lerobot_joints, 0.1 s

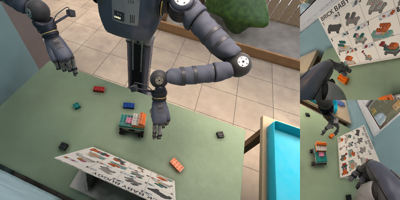R joints 95 64 -93 136 80 -54 21, 397 -130 334, 0 0 -100, 57 82 0, 28, tips 15 17 124, 15 76 126, 7 44 74, -10 40 66, -21 39 60. L joints 56 60 -88 128 23 -84 101, 442 252 156, 1 -1 -100, -91 -42 -1, 89, tips 15 5 124, 24 -99 126, 6 -99 126, -10 -40 65, -21 -39 59. Torso joints 757. Base. Camera 831 290 883, -58 -11 -81, -29 96 8
{"right_j1.pos": 94.9, "right_j2.pos": 63.9, "right_j3.pos": -92.7, "right_j4.pos": 135.6, "right_j5.pos": 80.4, "right_j6.pos": -54.3, "right_j7.pos": 20.6, "right_grip.pos": 29, "right_thumb_x.pos": 14.9, "right_thumb_y.pos": 17.0, "right_thumb_z.pos": 124.5, "right_index_x.pos": 15.3, "right_index_y.pos": 76.3, "right_index_z.pos": 125.6, "right_middle_x.pos": 6.5, "right_middle_y.pos": 43.7, "right_middle_z.pos": 73.8, "right_ring_x.pos": -9.8, "right_ring_y.pos": 40.0, "right_ring_z.pos": 66.0, "right_little_x.pos": -21.5, "right_little_y.pos": 39.2, "right_little_z.pos": 59.5, "left_j1.pos": 56.1, "left_j2.pos": 60.4, "left_j3.pos": -87.5, "left_j4.pos": 128.1, "left_j5.pos": 22.5, "left_j6.pos": -84.2, "left_j7.pos": 100.5, "left_grip.pos": 93, "left_thumb_x.pos": 14.7, "left_thumb_y.pos": 5.4, "left_thumb_z.pos": 123.9, "left_index_x.pos": 23.7, "left_index_y.pos": -98.8, "left_index_z.pos": 125.5, "left_middle_x.pos": 6.3, "left_middle_y.pos": -98.8, "left_middle_z.pos": 125.6, "left_ring_x.pos": -9.9, "left_ring_y.pos": -39.6, "left_ring_z.pos": 64.5, "left_little_x.pos": -21.3, "left_little_y.pos": -39.3, "left_little_z.pos": 58.8, "t1.pos": 756.6, "forward.pos": 0.0, "left.pos": 0.0, "turn_left.pos": 0.0}

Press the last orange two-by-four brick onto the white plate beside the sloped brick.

{"right_j1.pos": 94.8, "right_j2.pos": 63.9, "right_j3.pos": -92.7, "right_j4.pos": 135.6, "right_j5.pos": 80.2, "right_j6.pos": -54.2, "right_j7.pos": 20.5, "right_grip.pos": 30, "right_thumb_x.pos": 15.0, "right_thumb_y.pos": 16.3, "right_thumb_z.pos": 124.5, "right_index_x.pos": 15.3, "right_index_y.pos": 76.8, "right_index_z.pos": 125.6, "right_middle_x.pos": 6.5, "right_middle_y.pos": 43.7, "right_middle_z.pos": 73.9, "right_ring_x.pos": -9.9, "right_ring_y.pos": 40.1, "right_ring_z.pos": 65.7, "right_little_x.pos": -21.3, "right_little_y.pos": 39.1, "right_little_z.pos": 59.4, "left_j1.pos": 56.0, "left_j2.pos": 61.2, "left_j3.pos": -87.4, "left_j4.pos": 120.2, "left_j5.pos": 24.0, "left_j6.pos": -81.8, "left_j7.pos": 104.5, "left_grip.pos": 93, "left_thumb_x.pos": 14.8, "left_thumb_y.pos": 5.4, "left_thumb_z.pos": 123.9, "left_index_x.pos": 23.6, "left_index_y.pos": -98.9, "left_index_z.pos": 125.5, "left_middle_x.pos": 6.2, "left_middle_y.pos": -98.8, "left_middle_z.pos": 125.6, "left_ring_x.pos": -9.9, "left_ring_y.pos": -40.6, "left_ring_z.pos": 66.5, "left_little_x.pos": -20.9, "left_little_y.pos": -39.5, "left_little_z.pos": 58.8, "t1.pos": 757.0, "forward.pos": 0.1, "left.pos": 0.0, "turn_left.pos": 0.0}
